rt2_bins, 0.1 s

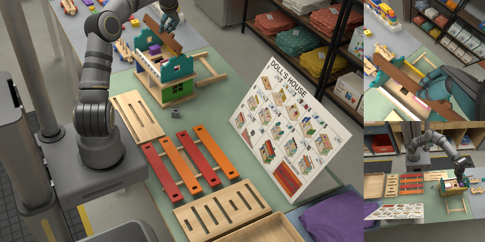R 446 377 272, -47 20 -86, 88 10 -46, 5, tips 13 31 105, 20 48 106, 6 49 106. Base. Camera -86 -856 1103, 32 64 -70, 90 -44 0

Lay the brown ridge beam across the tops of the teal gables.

0 128 128 128 128 128 128 255 128 128 128 128 128 128 128 128 128 128 128 128
